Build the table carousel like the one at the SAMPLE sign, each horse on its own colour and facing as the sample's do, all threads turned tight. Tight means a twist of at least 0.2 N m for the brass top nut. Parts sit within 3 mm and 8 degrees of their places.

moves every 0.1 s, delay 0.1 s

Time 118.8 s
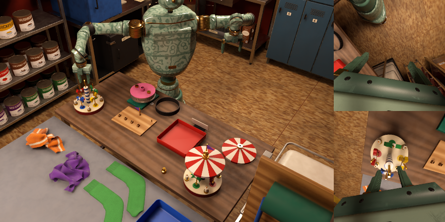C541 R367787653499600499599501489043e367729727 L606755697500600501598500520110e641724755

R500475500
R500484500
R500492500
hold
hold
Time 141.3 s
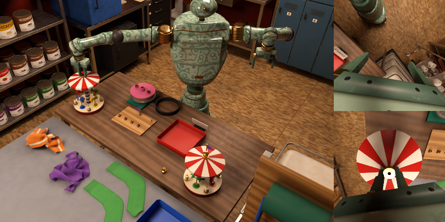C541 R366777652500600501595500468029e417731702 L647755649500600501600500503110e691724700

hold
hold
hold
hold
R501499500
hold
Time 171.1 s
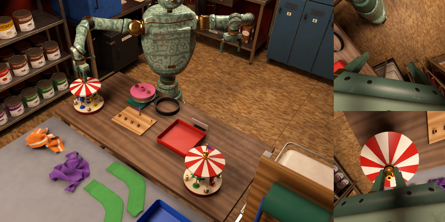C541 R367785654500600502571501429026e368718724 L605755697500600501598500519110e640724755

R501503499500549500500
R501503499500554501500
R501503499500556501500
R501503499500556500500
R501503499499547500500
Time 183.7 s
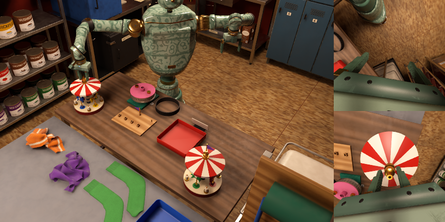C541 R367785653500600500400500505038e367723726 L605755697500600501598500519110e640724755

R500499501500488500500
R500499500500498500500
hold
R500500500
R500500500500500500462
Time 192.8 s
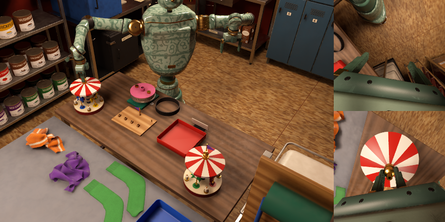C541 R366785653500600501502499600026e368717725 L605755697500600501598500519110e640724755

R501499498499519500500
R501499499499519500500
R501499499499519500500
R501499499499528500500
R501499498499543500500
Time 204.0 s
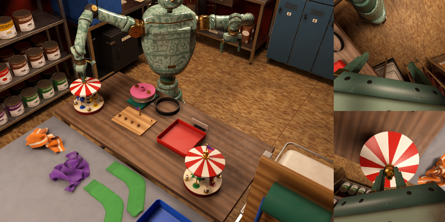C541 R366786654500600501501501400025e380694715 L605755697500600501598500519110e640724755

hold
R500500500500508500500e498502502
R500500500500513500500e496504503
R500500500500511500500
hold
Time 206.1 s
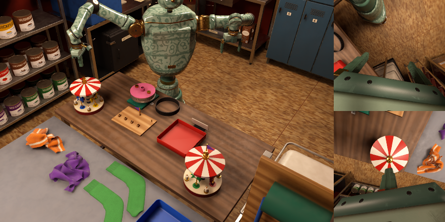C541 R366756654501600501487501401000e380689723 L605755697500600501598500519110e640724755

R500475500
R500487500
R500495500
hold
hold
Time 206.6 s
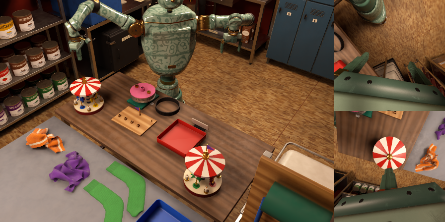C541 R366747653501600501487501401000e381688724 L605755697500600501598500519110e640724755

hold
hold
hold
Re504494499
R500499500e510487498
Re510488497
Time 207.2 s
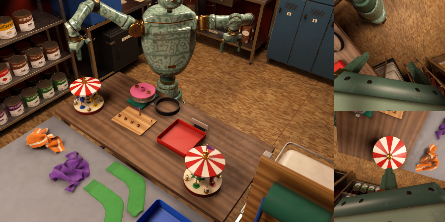C541 R366747653501600501487501401000e383685723 L605755697500600501598500519110e640724755

hold
hold
hold
R505504499499499500500e497504501
R514510496500497500500e492510502
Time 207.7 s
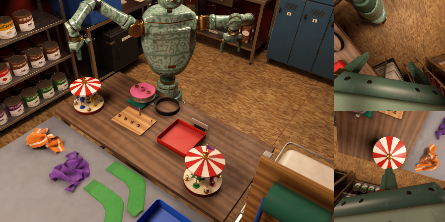C541 R366747653501600501487501401000e384684723 L605755697500600501598500519110e640724755

R526520493500490500500e485520500
R536528489500480500510e485523495
R542534487500468500507e486526489
R546536486500459500506e488528483
R547536486500454500500e490530479
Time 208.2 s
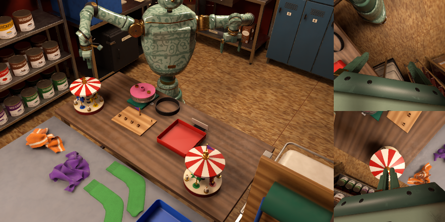C541 R383760648500600501523501403004e378693721 L605755697500600501598500519110e640724755

R547536486500453500504
R547536486500453499500
R547536486500452499503
R547536486499453499500
R547536485499453500503
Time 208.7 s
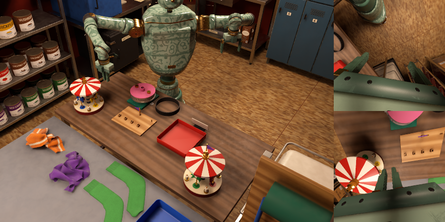C541 R407779641500600502588501453014e377705706 L605755697500600501598500519110e640724755

R547537486500452499500
R547537486500452499503
R547536485499453499500
R547536485499453499503e529517462
R547537486500454499500e534515463
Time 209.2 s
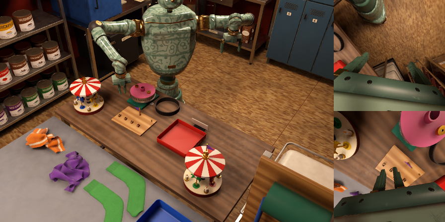C541 R432798634500600501593500536023e390708686 L605755697500600501598500519110e640724755

R545536486500458500500e538515465
R541531487499469500500e536514471
R534526490499481499500e532513477
R524518493500490499500e527506484
R515511496e520501490
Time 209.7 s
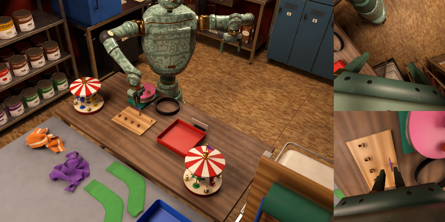C541 R452814628500600501559499581023e408716669 L605755697500600501598500519110e640724755

R507506498e511500495
R502501499499500500500e504497499
hold
hold
hold
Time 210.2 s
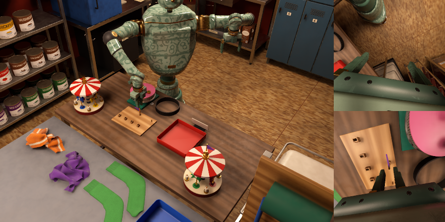C541 R455816627500600501558500582023e414716666 L605755697500600501598500519110e640724755

hold
R500504500500501500500
R500508500501502500500e507501497
R499513500501502500500e514498495
R499511500e513496496
hold
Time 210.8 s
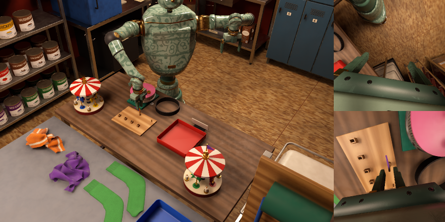C541 R454821627500600502560499580023e417716665 L605755697500600501598500519110e640724755

R500501501
hold
hold
R500500500
R500505500e499505499 L500505500e500507498
R499512500e499511498 L500512500e501516497
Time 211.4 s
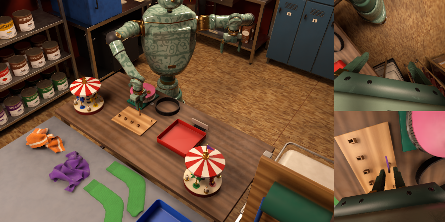C541 R454821627500600501560499580023e419716665 L605755697500600501598500519110e640724755

R499516500e499514497 L500516500e501521496
R500512500e500510498 L500513500e501518497
Le501510499
R500499501
hold
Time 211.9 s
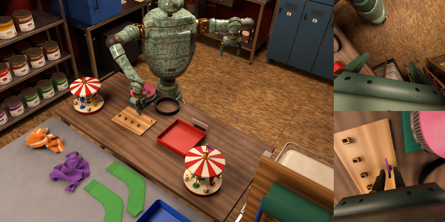C541 R454827627500600501560499580023e419721664 L605761697500600501598500519110e641732754

hold
L500500500
hold
R501501500
R501501500500501500477
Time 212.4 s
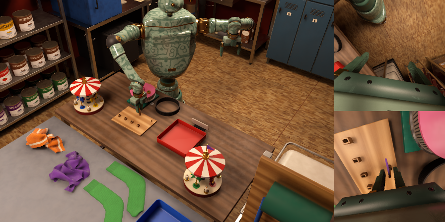C541 R454827627500600501560499580023e419721664 L605761697500600501598500519110e641732754

R501501500
hold
hold
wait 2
R500493501e492500503
R500485501e488498505
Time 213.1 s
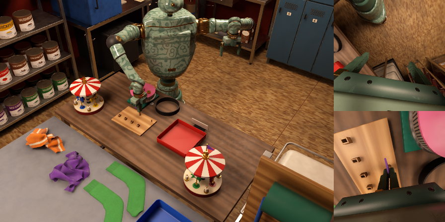C541 R455827627500600502560499580005e418721664 L605761697500600501598500519110e641732754

R497476501e486491508
R492470502
R480467506500499500500
R468468510
R459469513500499500500 L499499501
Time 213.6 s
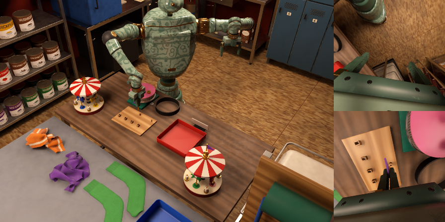C541 R451815628500600501560499580005e411715669 L605761697500600501598500519110e641731754

R456470514
R455470514501498500500
R454470514
R453471514501498501500
R453472514e468507538
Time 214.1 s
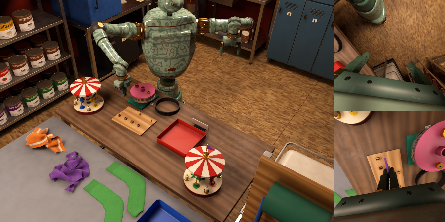C541 R426797635502600501558498582005e387710690 L605761697500600501598500519110e641731754

R453472514501498501500
R453473514
R453473514500499501500
R453473514500499501500
R452474515501498501500
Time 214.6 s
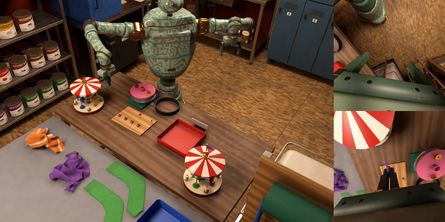C541 R405784641501600500555499583005e375717706 L605761697500600501598500519110e641731754

R452474515e489516525
R452475515501498501500e494500523
R452476515e497490521
R455479515e499488516
R461485513e500490513
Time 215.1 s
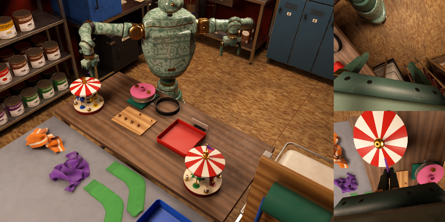C541 R379770648501600501552499586005e369721721 L605761697500600501598500519110e641732754

R472493509
R482498505
R491500503500499501500
hold
hold
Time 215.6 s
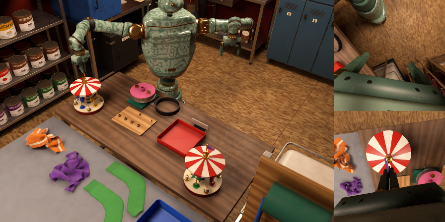C541 R368768652501600501551499586005e369720723 L605761697500600501598500519110e641732754

hold
R499501501
R498502502
R497502503
R496502503
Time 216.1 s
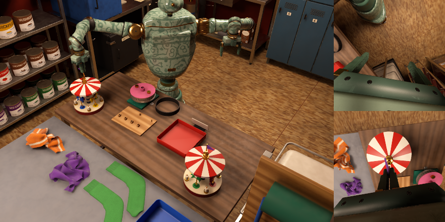C541 R368769652500600501551499586005e369720724 L605761697500600501598500519110e641732754

R496502503
R497504503
R499505502
R500505501
R500505500
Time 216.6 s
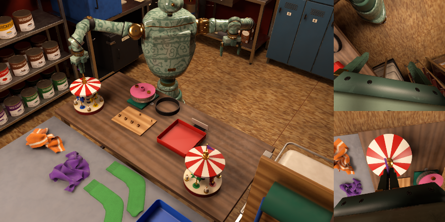C541 R366771653500600501551499586005e369720725 L605761697500600501598500519110e641732754

R500506500
R500506500
R500506500
R500505500
R500503500
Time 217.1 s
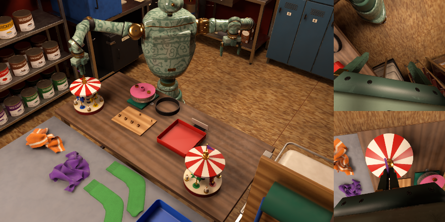C541 R366774653500600501551499586005e369721725 L605761697500600501598500519110e641732754

hold
hold
R500500500
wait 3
R500500500500500500515
hold
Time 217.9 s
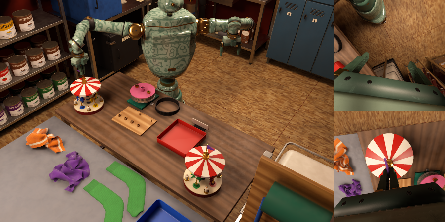C541 R366774653500600501551499586013e369721725 L605761697500600501598500519110e641732754

hold
hold
R500498500
R500493501
R500487501
R501477503500500500503
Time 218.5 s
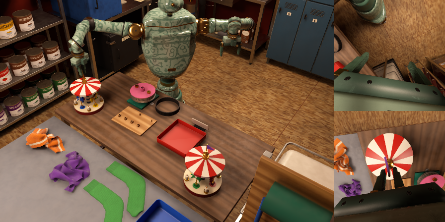C541 R366772653500600501551499586020e369720725 L605761697500600501598500519110e641732754

R502471506500500500522
R505472516
R509479526500501500525
R511484534
R512488538500500499524
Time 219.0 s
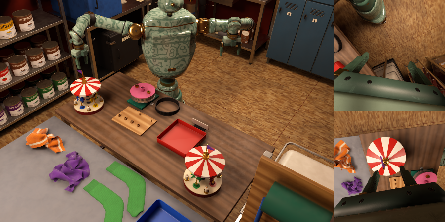C541 R369760661500600501552499586067e372710735 L605761697500600501598500519110e641732754

R512491539
R512494538501500499517e508492537
R512498535
R510503529
R507507520
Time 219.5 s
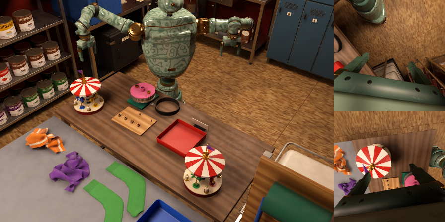C541 R375756680500600501552499586107e376706753 L605761697500600501598500519110e641732754

R503508511
R501506504
R500502501
hold
hold
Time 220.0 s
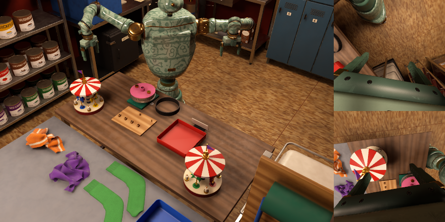C541 R376759684501600501551498586107e376707756 L605761697500600501598500519110e641732754

hold
hold
hold
hold
hold
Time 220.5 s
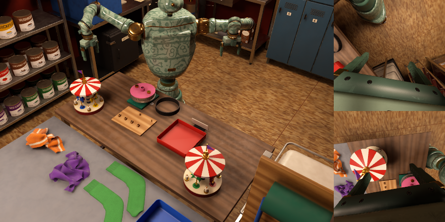C541 R376759684501600501551498586107e376706756 L605761697500600501598500519110e641732754

hold
hold
hold
hold
hold
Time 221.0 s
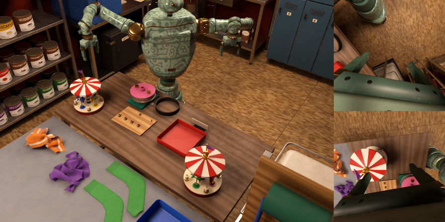C541 R376759684501600501551498586107e376706756 L605761697500600501598500519110e641732754

done
